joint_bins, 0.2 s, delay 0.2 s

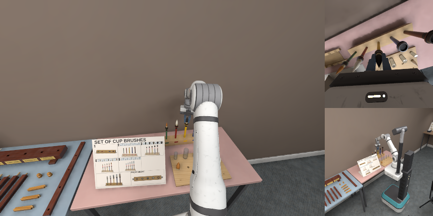R joints 18 43 78 -1 60 4, 661 -198 226, -1 0 -100, -38 -93 1, 17. Torso joints 549. Base. Camera 10 131 819, 81 -18 -56, -22 -98 0

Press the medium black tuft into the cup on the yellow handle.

128 128 128 128 128 128 0 128 128 128 128
